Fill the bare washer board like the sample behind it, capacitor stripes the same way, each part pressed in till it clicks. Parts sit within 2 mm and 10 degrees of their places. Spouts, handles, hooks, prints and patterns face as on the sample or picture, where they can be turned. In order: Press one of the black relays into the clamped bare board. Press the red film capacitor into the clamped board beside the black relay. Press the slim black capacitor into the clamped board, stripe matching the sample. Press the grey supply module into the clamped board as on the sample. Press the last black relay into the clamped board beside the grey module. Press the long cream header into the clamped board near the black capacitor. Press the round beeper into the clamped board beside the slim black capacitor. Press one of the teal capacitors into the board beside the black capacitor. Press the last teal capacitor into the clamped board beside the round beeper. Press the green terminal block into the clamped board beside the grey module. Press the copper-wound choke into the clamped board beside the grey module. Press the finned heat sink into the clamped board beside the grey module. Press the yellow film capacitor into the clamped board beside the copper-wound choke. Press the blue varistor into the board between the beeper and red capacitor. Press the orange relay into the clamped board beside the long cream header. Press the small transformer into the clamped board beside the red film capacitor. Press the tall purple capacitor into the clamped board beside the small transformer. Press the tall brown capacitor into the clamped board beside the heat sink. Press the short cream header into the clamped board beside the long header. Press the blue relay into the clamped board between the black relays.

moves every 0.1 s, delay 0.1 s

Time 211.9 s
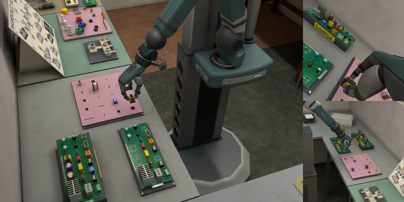C542 R479703474505599491406502466007t515531624i515562625m506544566e561591523

R502504439493500494500
R502506439494500494500
R502506442495501495500m500501498
R502506449495501495500
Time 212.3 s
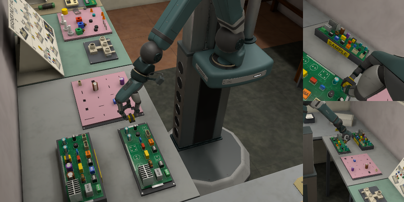C542 R480704448514598483406507465007t515531624i515562625m506544564e553595514

R502504461496501496500
R502503474497501498500
R502501487
hold
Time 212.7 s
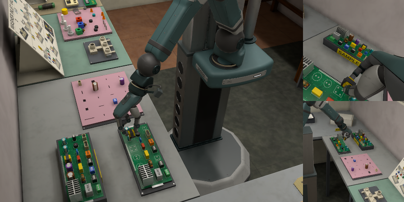C542 R481706434518596478406510466008t515531624i515562625m506545562e549599506

hold
hold
R499508501
R499517502
R499525501501500499500
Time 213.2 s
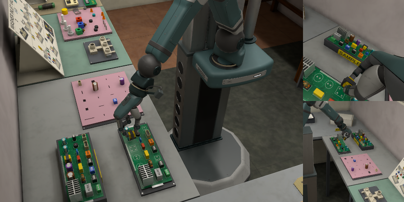C542 R481708434518596478406510466008t515531624i515562625m506545562e547600504

R499529501
R499523500
R500514501
R501507501
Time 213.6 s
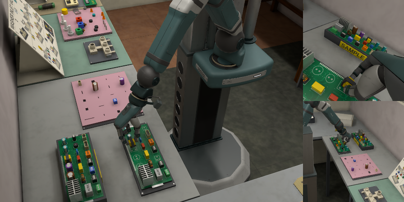C542 R480718434519596479406511466008t515531624i515562625m506545562e543603500

R501505500
R500503499
R500502500
R501501500498500502500
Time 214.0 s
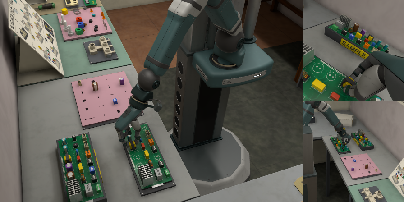C542 R481720434519596479406511466008t515531624i515562625m506545562e542604499

R501500500497501503500
R501500500497501502500
R501500500497501502500
R502501500496501503500
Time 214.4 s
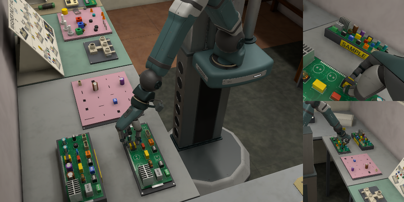C542 R481720434516596475406507467008t516530624i515561625m506545562e542604499

R502501500496501503500
R502501500497501502500
R501502499497500502500
R501502499
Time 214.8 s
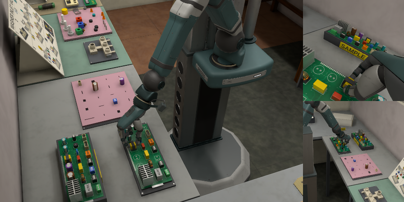C542 R481721434512595470405502468008t516531624i515561625m506545562e543603500

hold
R500501500500500500500
hold
R500502500t500515495i502486495m500500501
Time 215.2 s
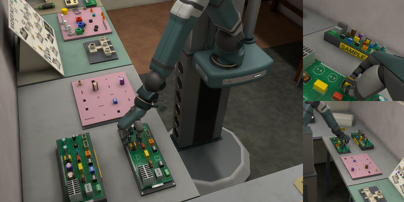C542 R482721433511594469405500468008t516531624i515561625m506545562e543603500

R501505500t501524491i504477490
R501508500t502529488i505472487
R501510500t502529488
R501513501
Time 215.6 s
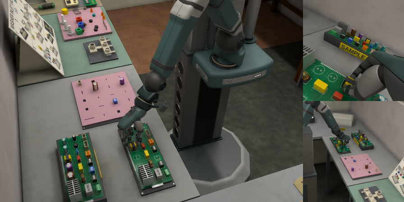C542 R482721434510594468405499468006t516532624i516561625m506545563e542604499

R501513500t502529488i504472487
hold
R501504499
R500498499
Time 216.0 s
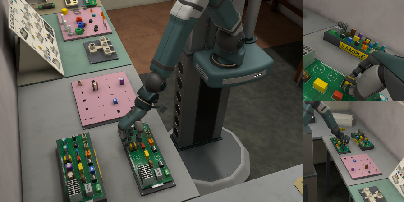C542 R482722434510594468405499468006t517532624i517561625m506545563e542604499

R500498499
R500498499
hold
hold
R500499500t502515495i502485495
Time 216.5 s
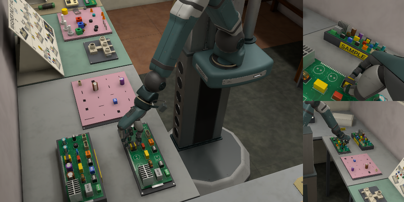C542 R481721434511594469405500468007t516531624i517561625m506545563e543604500

Rt501500500i500500501
Rt500498500i500502500
Rt500496500i500504500
R501491500i500504499
R501480500
R500467504503497500500t499498500m500499504
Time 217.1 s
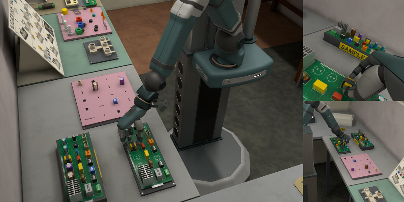C542 R481718434511594469405500468013t516527624i517566625m506545563e545602502

R498461508508493501500t499497500i499503500m500500506
R496470516515487502500m500500506
R495483522521481502500m500500506
R494492525523477501500i499501500m500499504
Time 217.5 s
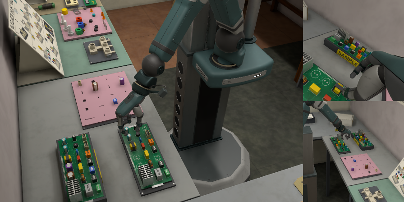C542 R481706438511598481409503458017t515525624i516569625m506545569e550597507

R494496527522476500500m500499504
R495498527521475498500m500500502
R494499528520474497500
R494500528519473496500m500500501
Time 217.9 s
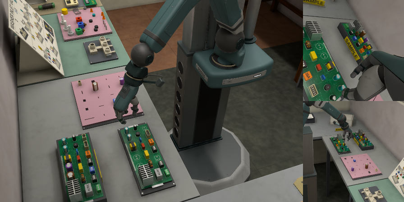C542 R479703451511598518429520433017t515524624i515570625m506543574e549597509

R494501529517472495500
R495502529516472494500
R495502529514471492500
R495502530513471491500
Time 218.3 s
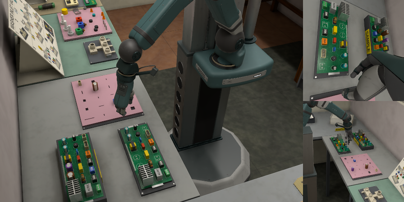C542 R476703464504589545463544418017t515524624i515570625m506543574e544599509

R494502531511471490500
R495502531509471488500
R495502532508471487500
R495502532506471486500
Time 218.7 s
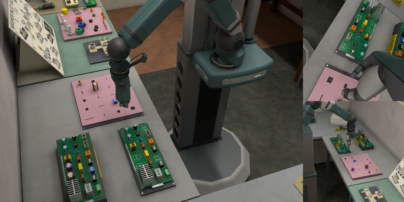C542 R473704477493580559507560420017t515524624i515570625m506543574e538602509

R495502532503471485500
R495502533501472484500
R494501533499473483500
R494501533497473482500
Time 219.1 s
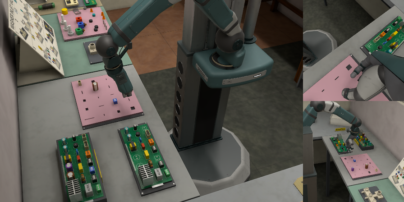C542 R471705492485579559552557436017t515524624i515570625m506543574e532606511

R494501533494474481500
R494501533492475481500
R494501533489477481500
R494501531488480482500
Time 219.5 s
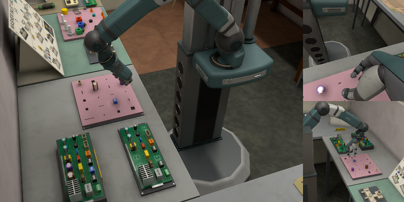C542 R468705507487588546585533460017t515524624i515570625m506543574e524610515

R494501527488483484500
R495501520489487487500
R497501513492491491500
R499501506496495496500
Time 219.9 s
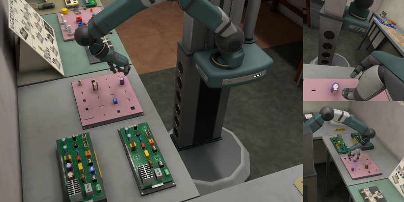C542 R465706520501597526598504482017t515524624i515570625m506543574e515618522

hold
R501500499500500500500
R500500499
R500501500
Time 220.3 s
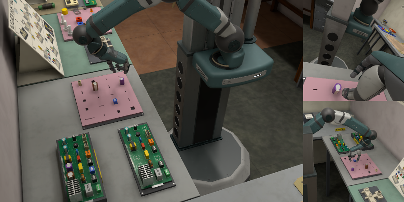C542 R465706521503597524599501485017t515524624i515570625m506543574e515618522

R501506504501502500500
R502513509501503500500
R502522510500503500500
R501527507500502500500
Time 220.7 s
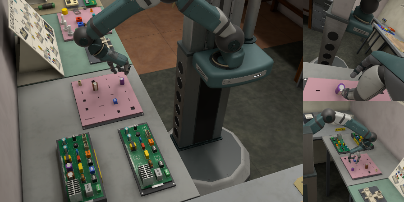C542 R466710523503597524598501482017t515524624i515570625m506543574e514619523

R501523503
R501516500t500504500i500496500
R500509500
R500505500t500504500i500496500
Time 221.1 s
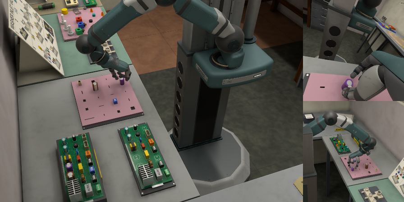C542 R466719525504597524598501481015t515526624i515568625m506543574e511622523

Rt500503500i500496500
Rt500503500i500496500
Rt500503500i500496500
Rt500503500i501495500
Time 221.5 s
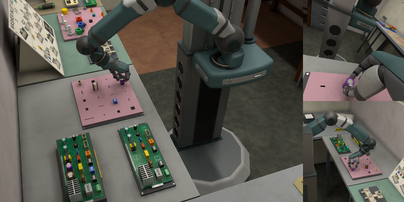C542 R466720525504597524598501481009t515530624i515564625m506543574e510623523

Rt500502499i500497499
Rt500506498i501494498m500500498
R500498500t501511497i502490497m500500497
R500489500m500500497
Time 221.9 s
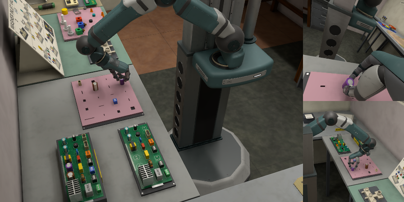C542 R466720525504597524598501481007t515530624i516562625m506543573e510623523

R500478498t501511497i501489497m500500497
R503466490503501503500m500500497
R506459479506502506500m500500497
R511468459509504511500m500500497
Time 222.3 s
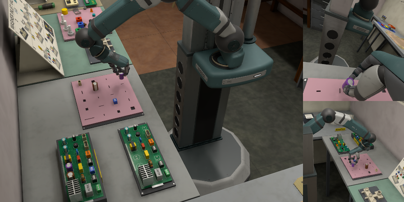C542 R467709522501596527598505480007t515531624i515562625m506544569e514618523

R516484441512507516500
R518494433511509518500m500500497
R518497433508510519500
R517499435505512519500m500500497
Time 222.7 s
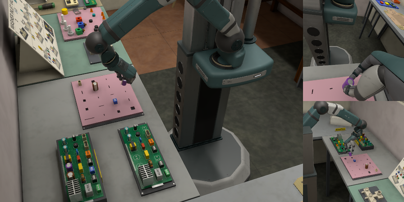C542 R474701493480588544589535471007t515531624i515562625m507544566e530608509

R516501436502513519500
R515502436499514518500
R515502436497516517500m500501499
R514502436495518516500
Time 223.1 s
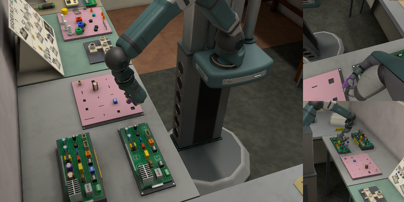C542 R482701464468580551569557454007t515531624i515562625m507544564e538606499

R514502435492519515500
R514502435490520513500
R514503434488521511500
R515503433487522509500
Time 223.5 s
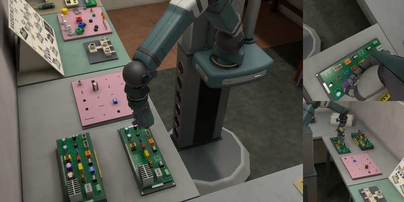C542 R487702439467580550544560433007t515531624i515562625m507545563e542607493

R515502433485523507500
R515502434484523506500
R515502434483524504500
R515502433481524501500
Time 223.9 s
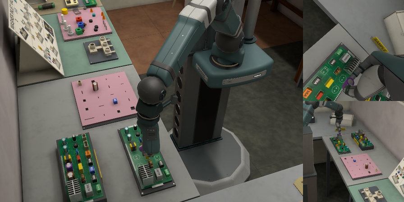C542 R494703411476587543512546412007t515531624i515562625m507545563e545612484

R515503434481524499500
R515503438481522498500
R513502443481520497500
R510502455485516496500
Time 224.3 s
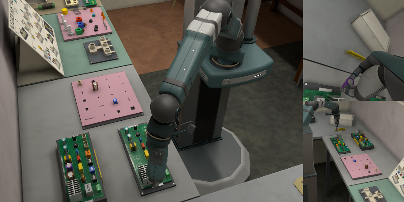C542 R501704383489597524481522404007t515531624i515562625m507545563e547619475

R507502469489511497500
R504501484494506498500
R501500495
R500500499499500500500
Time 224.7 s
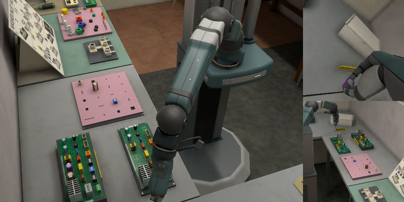C542 R504704371496599512468511406007t515531624i515562625m507545563e548623470

R500501500
hold
hold
B494500500
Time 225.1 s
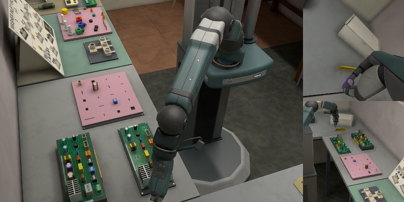C542 R504704371496599512468510406007t515531624i515562625m507545563e548623470

B483500500
B471500500
R499498502 B460500501
B450500501
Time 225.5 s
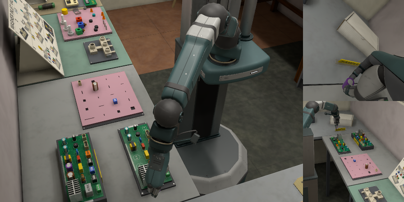C542 R500704382496599512468510406007t515531624i515562625m507545563e545623481

B443500501
B438500500
B435500501
B435500501
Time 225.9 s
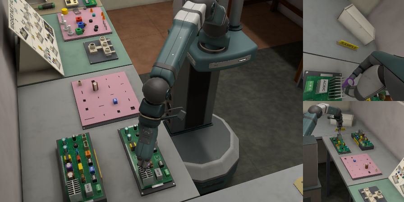C542 R493704403496599512468510406007t515531624i515562625m507545563e539623499

B437500501
B441500500
B447500500
B456500500
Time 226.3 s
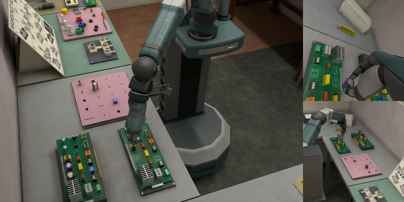C542 R485704429496599512468510406007t515531624i515562625m507545563e530623524

B466500501
B478500500
B490500500
hold
